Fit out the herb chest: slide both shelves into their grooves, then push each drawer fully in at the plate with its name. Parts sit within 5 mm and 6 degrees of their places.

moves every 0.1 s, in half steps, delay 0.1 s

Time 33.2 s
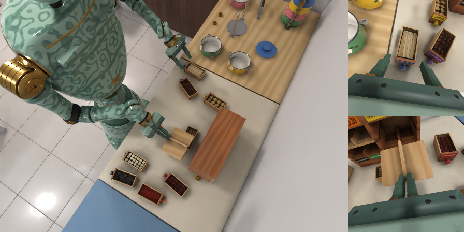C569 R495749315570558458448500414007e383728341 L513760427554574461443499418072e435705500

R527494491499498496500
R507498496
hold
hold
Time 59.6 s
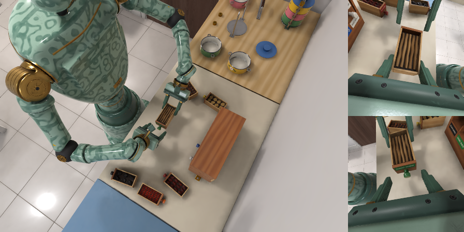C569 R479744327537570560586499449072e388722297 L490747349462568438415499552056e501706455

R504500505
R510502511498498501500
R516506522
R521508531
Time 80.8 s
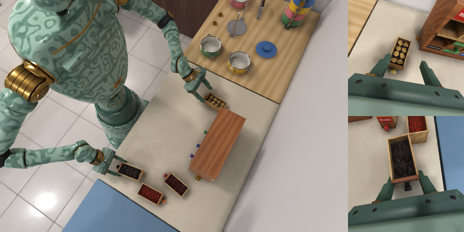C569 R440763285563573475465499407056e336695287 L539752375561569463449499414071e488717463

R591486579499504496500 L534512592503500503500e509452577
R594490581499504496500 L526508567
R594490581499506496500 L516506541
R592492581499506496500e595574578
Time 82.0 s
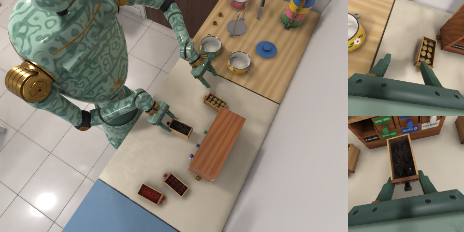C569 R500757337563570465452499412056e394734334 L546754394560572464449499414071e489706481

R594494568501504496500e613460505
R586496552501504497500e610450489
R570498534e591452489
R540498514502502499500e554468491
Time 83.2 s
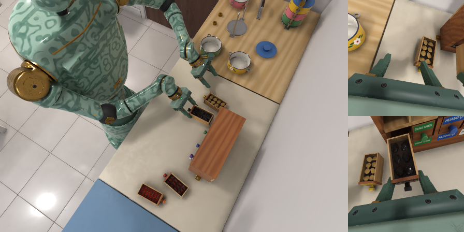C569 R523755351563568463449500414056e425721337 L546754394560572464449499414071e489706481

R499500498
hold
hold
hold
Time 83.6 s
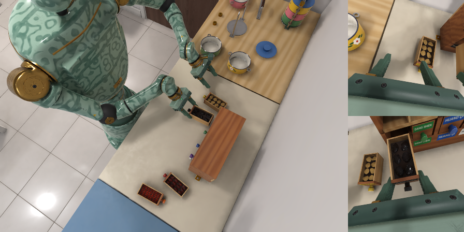C569 R523756351563568463449500414056e425721337 L546754393560572464449499414071e489706481

R505496496498500501500
R512492492
R514494491
R512498492
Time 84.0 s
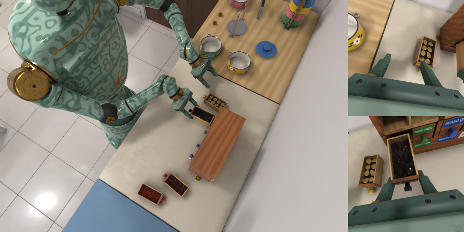C569 R525755350562569462449500414056e426720337 L546754393560572464449499414071e489706481

R509500495
R505500496
R507498496501500502500
R510494492502500506500
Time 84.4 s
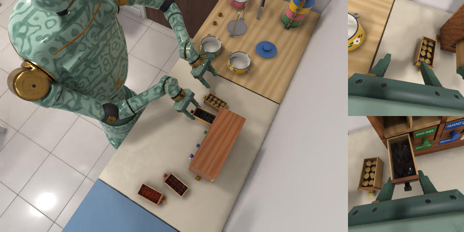C569 R527755349562569462449499414056e428719337 L546754393560572464449499414071e489706481

R514492491504500507500
R516492491504500507500
R521492487
R530494482501500502500
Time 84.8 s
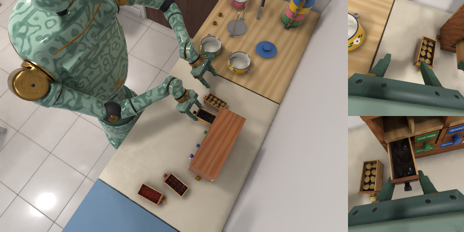C569 R530754347558573464449499414056e431716337 L546754393560572464449499414071e489706481

R539496477
R544496475
R541496476
R535496478
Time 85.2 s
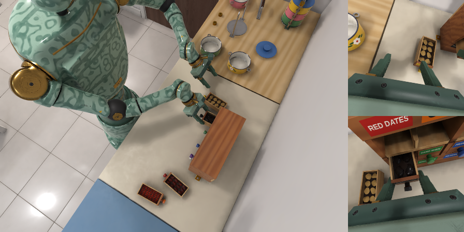C569 R539753342558573464448499414056e438709337 L546754393560572464449499414071e489706481

R526498483
R516498491500498500512
R509498495
hold
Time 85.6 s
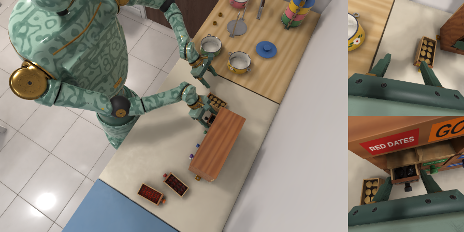C569 R544753339558574465449499414068e443703338 L546754393560572464449499414071e489706481

hold
R496500501
R484500509
R470498518
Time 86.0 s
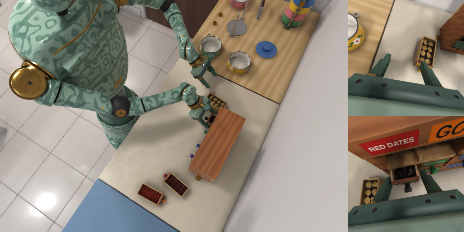C569 R544753339558573465449499414068e443703338 L546754393559572464449499414071e489706481

R468498519e476528491
R475500514
R485500507
R493500504501502502460
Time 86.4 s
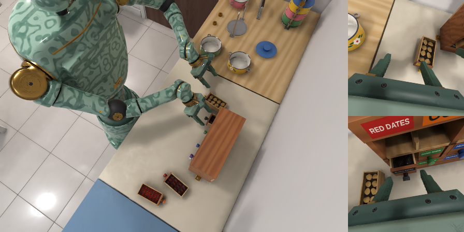C569 R538753342558573465449499414068e439708336 L546754393560572464449499414071e489706481

R498498501
R502500499500500500500
R503500497
R505498496
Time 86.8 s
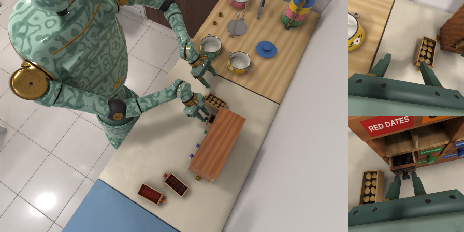C569 R538753342558574465449499414028e438709337 L546754393560572464449499414071e489706481

R511498494
R518498490
R521500487
R522498484
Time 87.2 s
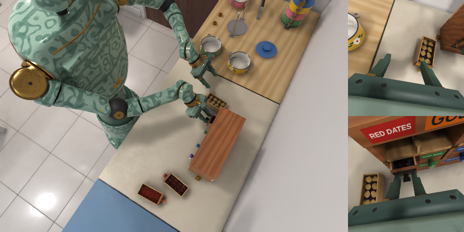C569 R541753340558574465449499414028e440707337 L546754393560572464449499414071e489706481

R519498487
R518498490
R512500492
R507500496
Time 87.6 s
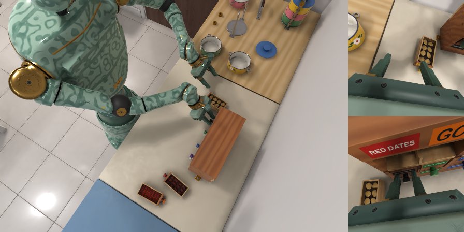C569 R545753338558574465449499414028e444701338 L546754393560572464449499414071e489706481

hold
hold
hold
R487496504 L494504487500502500500
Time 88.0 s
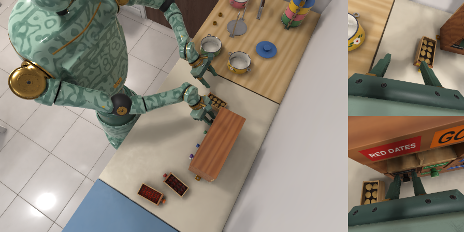C569 R546753338558574465449499414028e445700339 L546754393560572464449499414071e489706481

R468492506 L486512471499506498500
R440492490 L475520449499512498500
R415492467499498498540e421578438 L466526435500516500500
R405498436499498498540e409572422 L469522445500512500500
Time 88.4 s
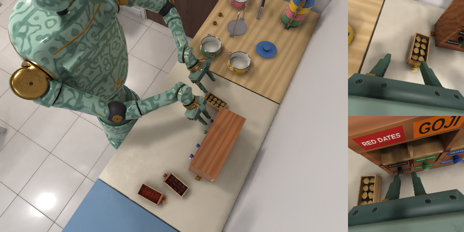C569 R537751337558574465449499414028e438709334 L543758386558571460443499418071e488709477

R407504415499498498540e406556419 L479516463499508498500
R409506404499498498511e404542418 L490508482
R411504401e404528420 L496500495500502500500
R408506400e402516421
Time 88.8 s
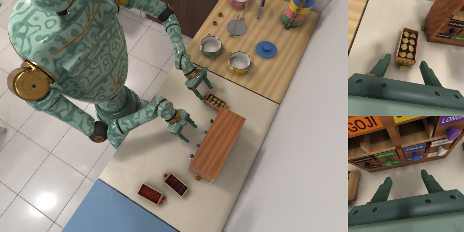C569 R517752319560572466451500413071e418721317 L539761379556571457439500421071e488713471

R409506402499498498500e401502423
R409506402e397490422
R409506404497498499500e398480426
R410506405497498499500e399470430
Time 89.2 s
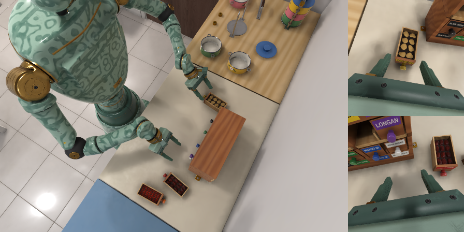C569 R498753298561572467452500412071e397722300 L539761379555571457439499421071e488713471

R409506404499498498500e398458433
R410508405e402446440
R412508405499498498500e407436447
R415510408e414432455
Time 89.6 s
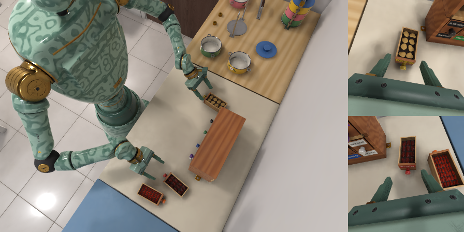C569 R478754277563571467454500411071e375714285 L539761379555571457439499421071e488713472

R419512415
R438514434500500500500
R459514459499498498500
R480508479
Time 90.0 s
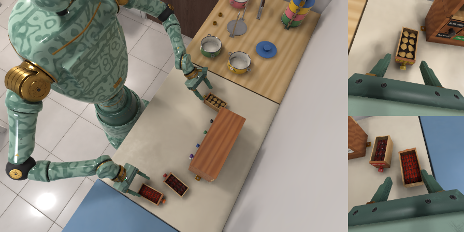C569 R463757261564570468454501411071e359700278 L539761379555571457439499421071e488713471

R494502494
hold
hold
hold
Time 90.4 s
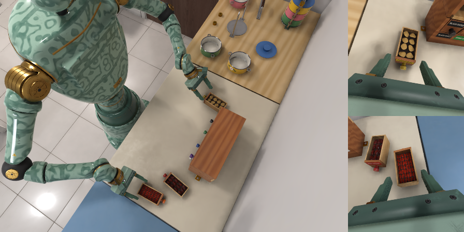C569 R462758260564570468455500411071e357698277 L539761379555571457439500421071e488713471

hold
hold
R501498502
hold
